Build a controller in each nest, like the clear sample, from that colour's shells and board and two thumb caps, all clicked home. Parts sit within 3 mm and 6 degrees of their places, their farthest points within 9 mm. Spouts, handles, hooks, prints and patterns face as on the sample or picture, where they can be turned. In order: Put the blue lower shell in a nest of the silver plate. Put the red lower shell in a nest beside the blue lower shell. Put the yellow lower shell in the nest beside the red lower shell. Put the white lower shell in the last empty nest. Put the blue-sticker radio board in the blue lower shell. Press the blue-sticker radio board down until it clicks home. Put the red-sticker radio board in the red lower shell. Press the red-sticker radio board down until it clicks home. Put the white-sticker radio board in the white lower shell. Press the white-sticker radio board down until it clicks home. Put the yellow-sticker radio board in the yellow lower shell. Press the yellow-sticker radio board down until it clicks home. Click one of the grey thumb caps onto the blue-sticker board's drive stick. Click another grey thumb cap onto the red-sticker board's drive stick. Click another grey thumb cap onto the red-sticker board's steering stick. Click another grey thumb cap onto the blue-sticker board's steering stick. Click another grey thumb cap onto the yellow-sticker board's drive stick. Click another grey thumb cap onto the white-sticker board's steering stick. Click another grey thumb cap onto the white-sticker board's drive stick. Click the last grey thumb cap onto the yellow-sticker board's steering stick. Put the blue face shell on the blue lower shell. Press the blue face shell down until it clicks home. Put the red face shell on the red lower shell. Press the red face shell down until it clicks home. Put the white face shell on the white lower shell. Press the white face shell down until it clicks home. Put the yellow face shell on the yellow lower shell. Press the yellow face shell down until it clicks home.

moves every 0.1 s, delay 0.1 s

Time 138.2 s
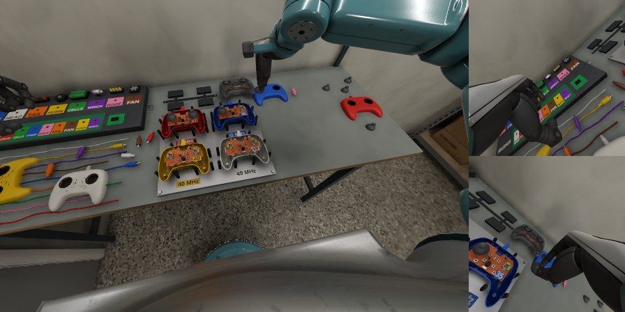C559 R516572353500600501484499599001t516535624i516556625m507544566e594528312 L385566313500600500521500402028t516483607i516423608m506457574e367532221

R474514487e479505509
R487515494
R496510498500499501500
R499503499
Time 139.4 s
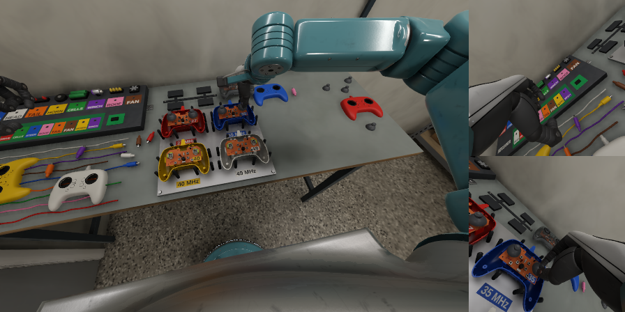C559 R506583348500600501481499598000t515535624i516556625m507544566e584533316 L385565313500600500521500402028t516483607i516423608m506457574e367532221

R501511500
R500514499t502506499i500496499
hold
R501512499498500499500t502505499i501495499
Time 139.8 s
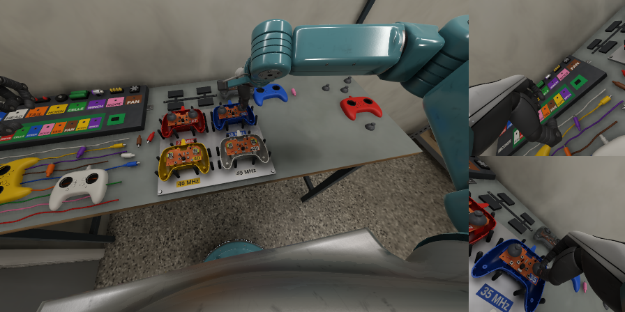C559 R506584349499600502481498598000t514535624i516556625m507544566e584534316 L385565313500600500521500402028t516483607i516423608m506457574e367532222

R501509500
R501505500
R501503499
R500502499
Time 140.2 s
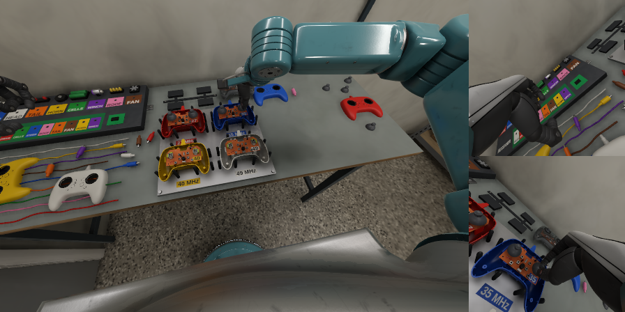C559 R506583349500600501481499598001t515534624i516556625m507544566e584534316 L385565313500600500521500402028t516483607i516423608m506457574e367532222

hold
hold
hold
R501501500t500503499i500498499
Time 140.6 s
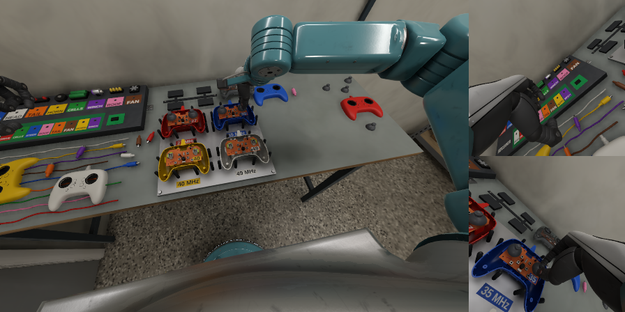C559 R506583348500600501481499598001t515534624i516556625m507544566e584534316 L385565313500600500521500402028t516483607i516423608m506457574e367532221

Rt500499500i500499500
R500500500i500501500
R500498499t500498500i500502500
R500491499t500498500i500503500e501492499
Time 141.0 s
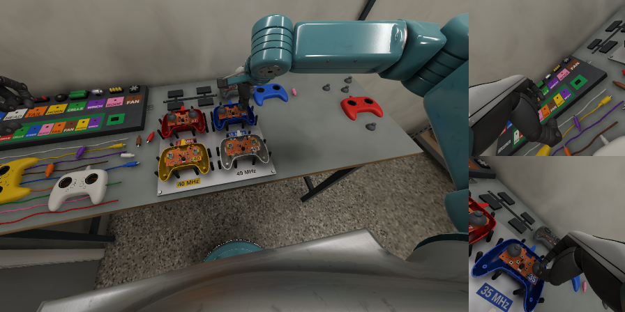C559 R506583348500600500481500598003t514533624i516557625m507544566e584534316 L385565313500600500521500402028t516483607i516423608m506457574e367532221

R501483501t500497500i499503500e501488499
R507478504t500494500i499508500m500500502e506487497
R516478508t500496500
R530484514t501497500
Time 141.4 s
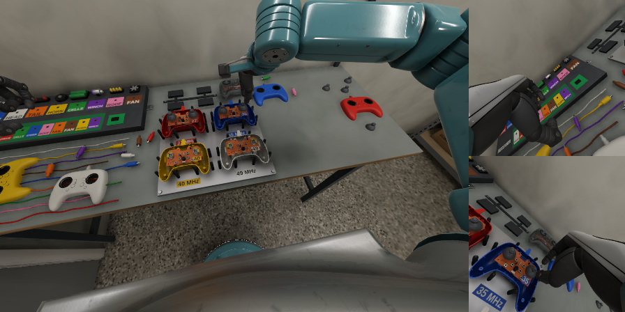C559 R508576349500600500481500598010t514529624i516563625m507544567e585530315 L385566313500600500521500402028t516483607i516423608m506457574e367532221

R541493520m500500502
R548500523
R549502523m499500502
R549503523m499500502e529502481
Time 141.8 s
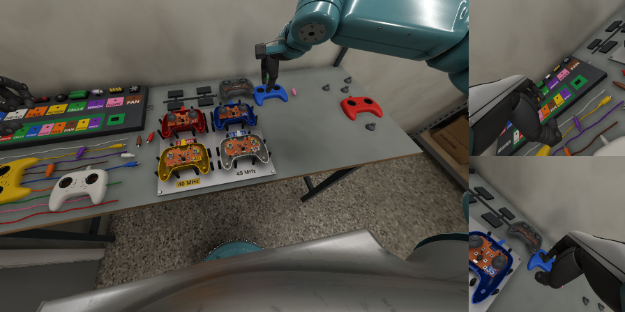C559 R528573359500600500481500598013t515527624i515566625m507544570e601531307 L385566313500600500521500402028t516483607i516423608m506457574e367532221

R549503524500499500500m500500502
R549503524m500500502
R549503523m500500502
R549503523m500500502
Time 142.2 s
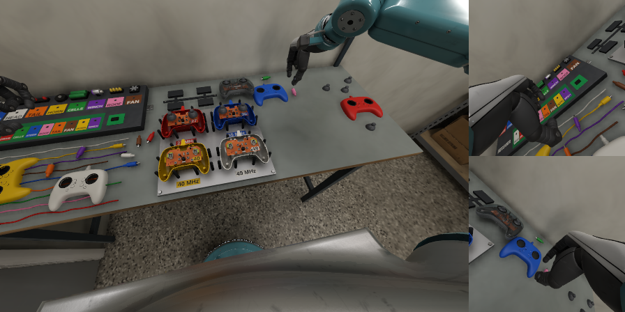C559 R549574370500600500480500598013t515527624i515567625m506543572e611532300 L385565313500600500521500402028t516483607i516423608m506457574e367532221

R549503524m500500502
R550503524e509500491
R550504523
R549503523500500500500
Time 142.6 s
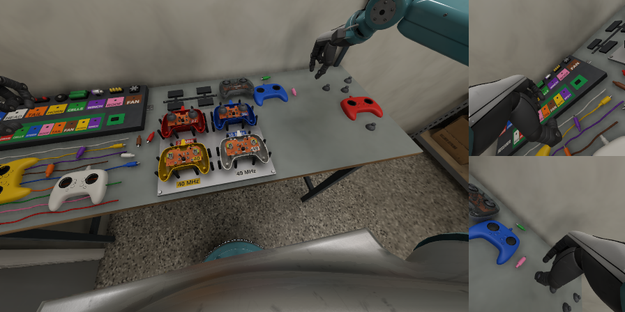C559 R570576380500600500480500598013t515527624i515567625m506543574e616533296 L385565313500600500521500402028t516483607i516423608m506457574e367532221

R547506523
R542514520
R534521516500499499500
R520523509
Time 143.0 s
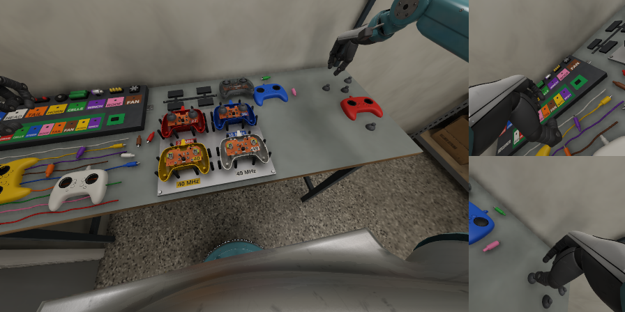C559 R588581389500600499479501598013t515527624i515567625m506543574e615536297 L385565313500600500521500402028t516483607i516423608m506457574e367532221

R507520504
R501512501
hold
hold
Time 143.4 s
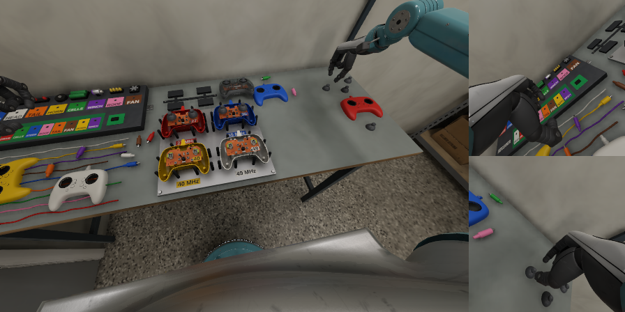C559 R590587390500600499479501598013t515527624i515567625m506543574e614538297 L385565313500600500521500402028t516483607i516423608m506457574e367532221

hold
R500505500500501500500
R500511500
R500516500
R500518501501500500500e500503499
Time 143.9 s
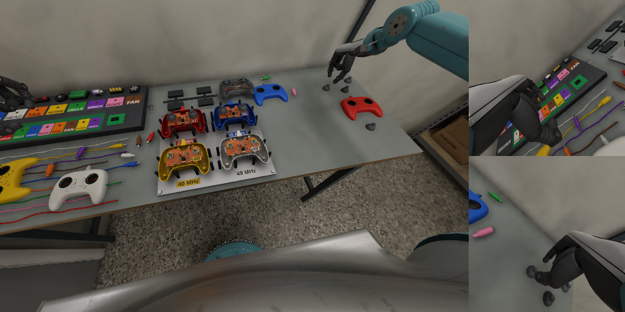C559 R590590390500600499480501598013t515527624i515567625m506543574e614539297 L385565313500600500521500402028t516483607i516423608m506457574e367532221

R500515501
R500510500
R500506499
hold
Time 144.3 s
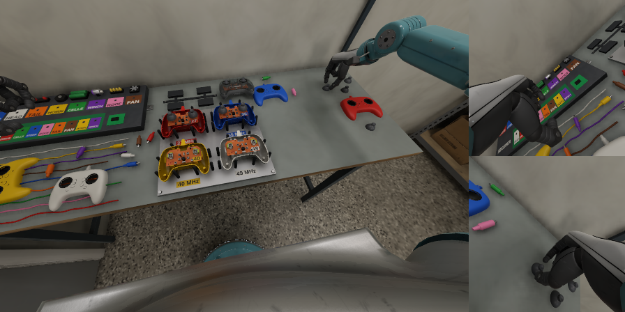C559 R590595390500600500480500598013t515527624i515567625m506543574e614540297 L385566313500600500521500402028t516483607i516423608m506457574e367532221

hold
hold
Rt500504500i500495500
hold
Ri500495500
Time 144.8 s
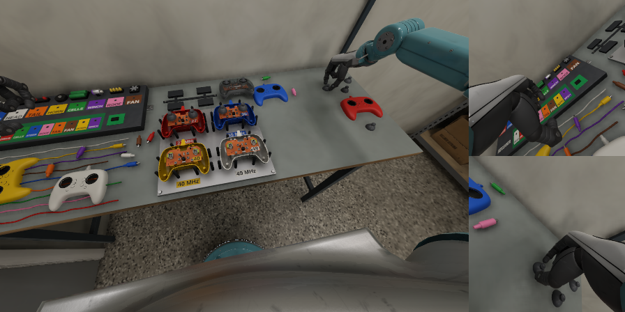C559 R590596390500600500480500598009t515529624i515563626m506543574e614540297 L385566313500600500521500402028t516483607i516423608m506457574e367532221

Rt500503500i501494500
Rt500503500i501495500
Rt500503500i501494500
Rt499503500i500494500
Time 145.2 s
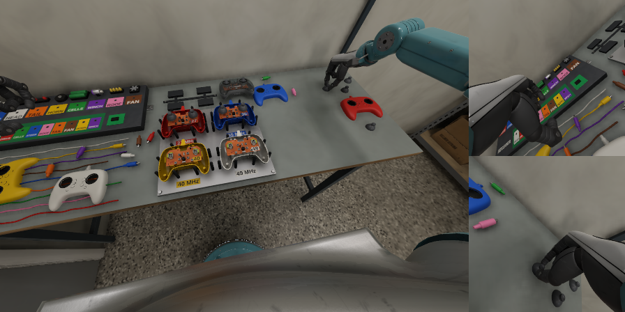C559 R590596390500600500480500598003t515532624i516558626m506543574e614540297 L385566313500600500521500402028t516483607i516423608m506457574e367532221

Rt500501500i500497499
Rt500504499i500495498m500500498
Ri501496498m500500497
R500497500t501508498i501494498m500500497
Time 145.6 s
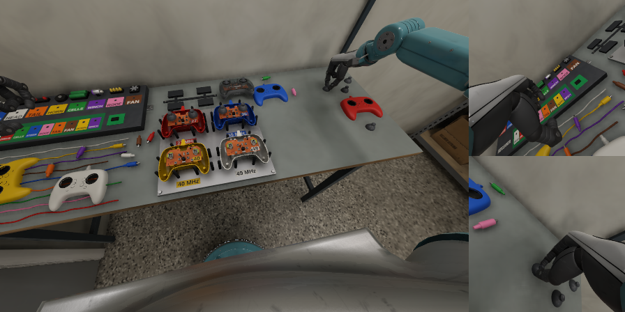C559 R590595390500600500480500598002t515532624i516556626m506543573e614540297 L385566313500600500521500402028t516483607i516423608m506457574e367532221

R500489500m500500497
R500478500m500500497
R500466500t501506499m500500497
R494461497
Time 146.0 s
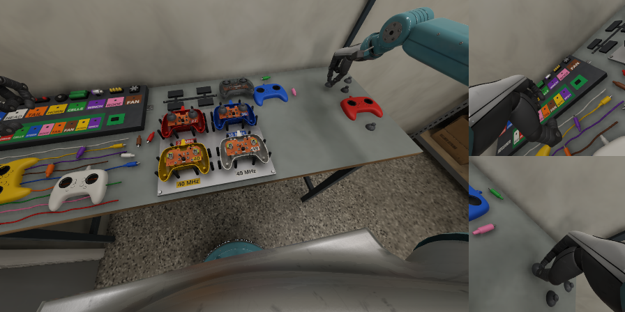C559 R590587390500600500480500598001t515534624i516556625m506544569e615538297 L385566313500600500521500402028t516483607i516423608m506457574e367532221

R483464490m500501498
R472473483
R463483477e505491494
R457491473e504493495
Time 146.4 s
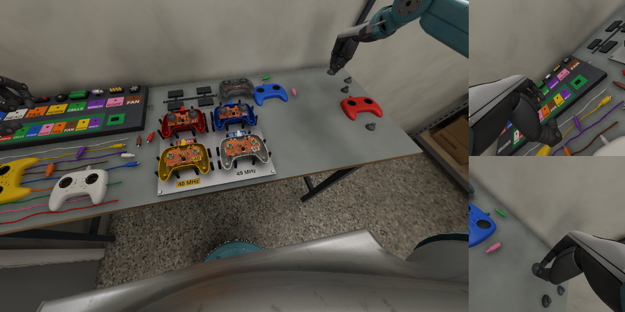C559 R579575383500600501480500598002t515534625i516556625m506545567e617534295 L385566313500600500521500402028t516483607i516423608m506457574e367532221

R454496471e501496499
R454499471e500498500
R454499471
R454498471
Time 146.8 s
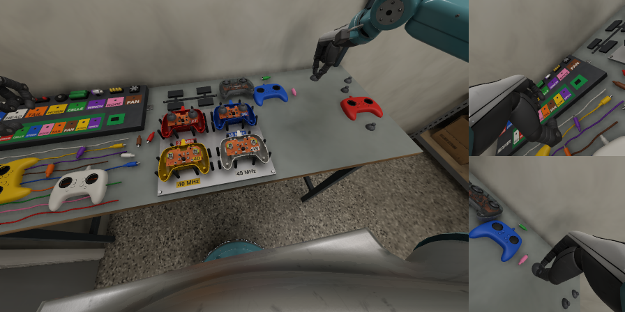C559 R560574370500600501480499598002t515534625i516556625m506545567e617532295 L385566313500600500521500402028t516483607i516423608m506457574e367532221

R454499471
R455499471
R454499471e483494516
R454499471
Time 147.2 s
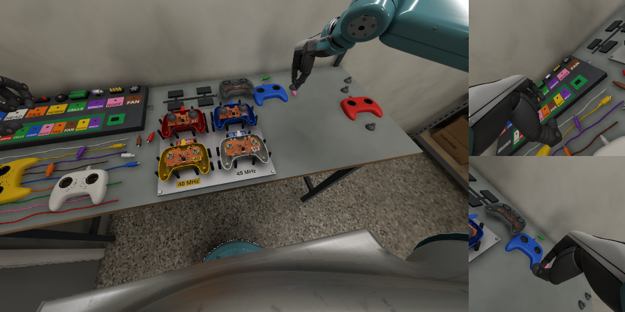C559 R540573358500600501480500598002t515534625i516556625m506545567e611531300 L385566313500600500521500402028t516483607i516423608m506457574e367532221

R454498472
R454498471
R455499471
R455499471e464491520
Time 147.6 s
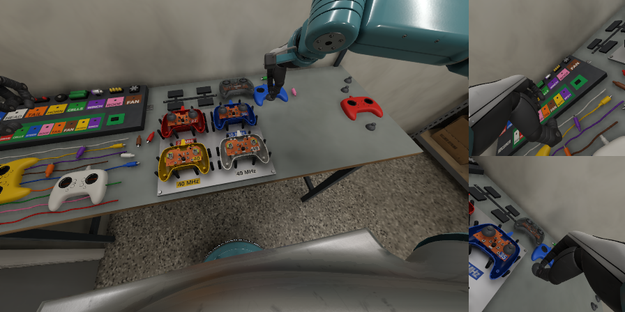C559 R521572345500600501480499598002t515534625i516556625m506545567e599529309 L385565313500600500521500402028t516483607i516423608m506457574e367532221

R454499471
R454499471
R454499472
R455499472
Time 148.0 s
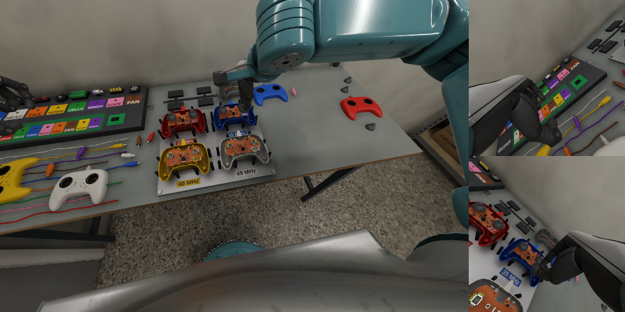C559 R502572332500600500480500598002t515534625i516556625m506545567e580526316 L385566313500600500521500402028t516483607i516423608m506457574e367532221

R454498471e449493509
R454498471e448492505
R454498471e447494501
R455499471e447497497
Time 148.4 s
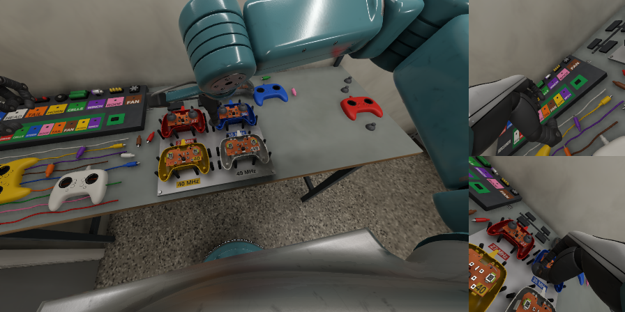C559 R482571320500600500480500598002t515534625i516556625m506545567e557523318 L385566313500600500521500402028t516483607i516423608m506457574e367532221

R454499471e447489491
R456502472e450485487
R459507474e455493486
R469512480e466503489
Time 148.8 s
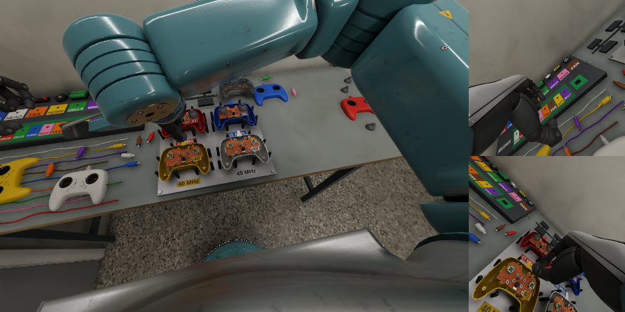C559 R464572308501600500480500598002t515534625i516556625m506545567e535520313 L385566313500600500521500402028t516483607i516423608m506457574e367532222

R482515489
R493513495
R498506499
hold
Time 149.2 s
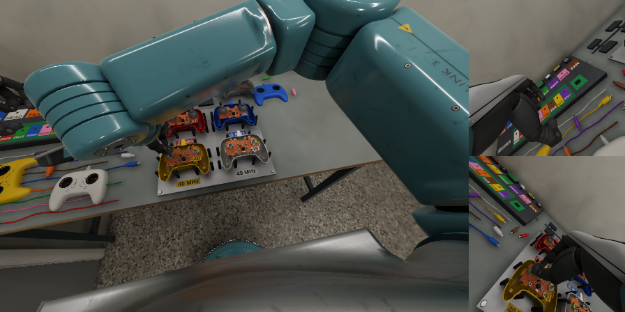C559 R459577304500600500480500598002t515534625i516556625m506545567e529522311 L385566313500600500521500402028t516483607i516423608m506457574e367532221

hold
R500506501
R500512501i501495499
R500514501
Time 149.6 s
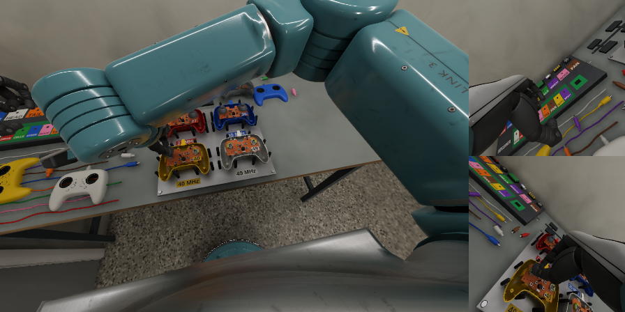C559 R459580305500600500480500598002t515534625i516556626m506545567e529524312 L385566313500600500521500402028t516483607i516423608m506457574e367532221

R500511500
R500510500
R500510500e499512501
R500511500e500516502
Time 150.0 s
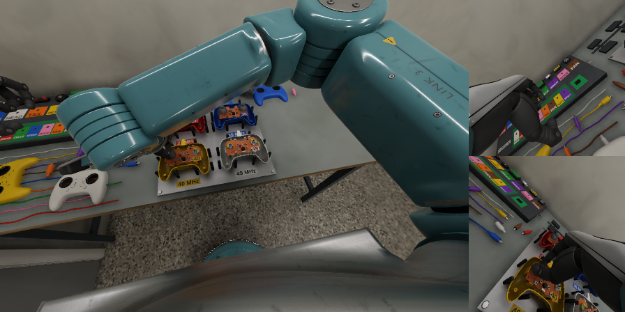C559 R458583305500600501480499598001t515534624i516556626m506545567e529527312 L385566313500600500521500402028t516483607i516423608m506457574e367532222

R500514500e500516502
R501514500i501494498
hold
R501509500
